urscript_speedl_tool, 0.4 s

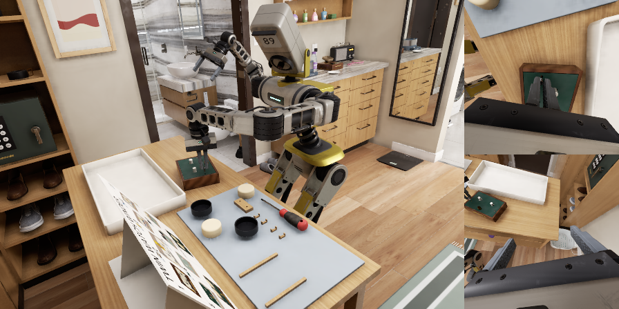R -159 252 1461, -63 68 -38, -72 -33 62, 110. L -149 508 982, 0 100 0, -99 0 -13, 8. Base. Camera 1408, -4 43 90, 100 8 0

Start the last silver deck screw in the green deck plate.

speedl(in_tool([0.000, 0.000, 0.000, 0.00, 0.00, 0.00]), a=5) # right
rq_move(0) # right
speedl(in_tool([0.002, 0.000, 0.007, 0.00, 0.00, 0.00]), a=5) # left
rq_move(255) # left
set_base([0.000, 0.000, 0.000])
